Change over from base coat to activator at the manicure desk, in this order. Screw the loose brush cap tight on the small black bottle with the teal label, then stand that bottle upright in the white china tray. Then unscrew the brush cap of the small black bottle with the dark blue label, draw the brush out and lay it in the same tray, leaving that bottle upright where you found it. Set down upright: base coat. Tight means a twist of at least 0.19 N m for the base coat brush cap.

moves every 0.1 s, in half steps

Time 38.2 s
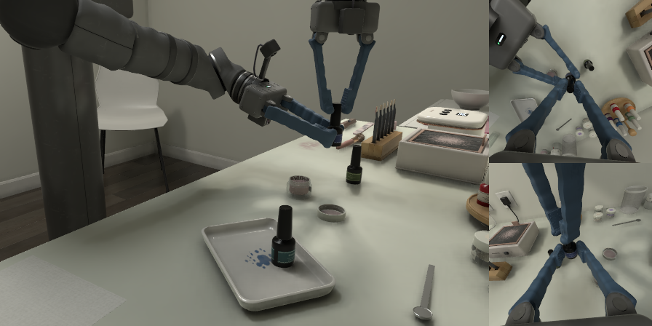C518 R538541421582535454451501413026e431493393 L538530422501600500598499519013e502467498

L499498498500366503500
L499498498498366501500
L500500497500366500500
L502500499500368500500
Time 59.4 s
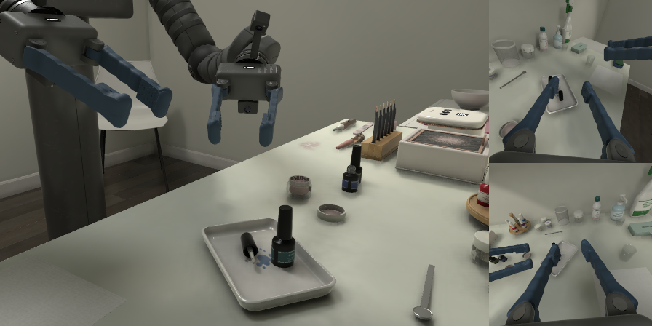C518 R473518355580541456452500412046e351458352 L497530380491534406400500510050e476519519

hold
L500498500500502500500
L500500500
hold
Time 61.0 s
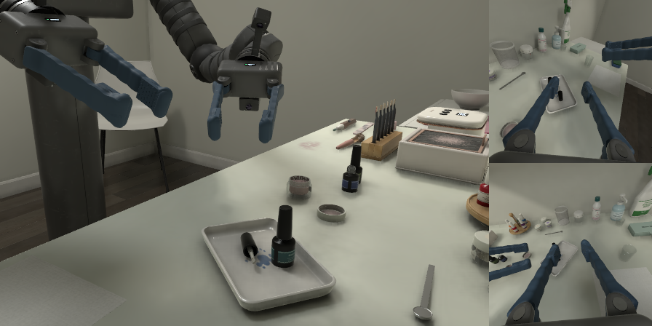C518 R473518355580541456452500412046e351458352 L497529380490534407401500511050e476518519

done
